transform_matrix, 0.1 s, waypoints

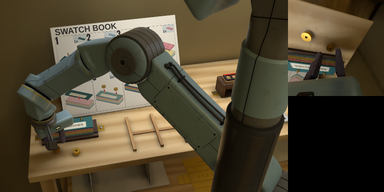R 469 456 38, 0 1 -100, -43 90 0, 35. Base. Camera -272 338 763, 77 -17 -62, -22 -98 0
matrix: -0.905 -0.426 0.000 0.469 -0.426 0.905 0.006 0.456 -0.003 0.005 -1.000 0.038; gripper: 0.035
base: 0.000 0.000 0.000

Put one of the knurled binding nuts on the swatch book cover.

matrix: -0.905 -0.426 0.001 0.469 -0.426 0.905 0.006 0.454 -0.004 0.005 -1.000 0.019
base: 0.000 -0.001 0.000
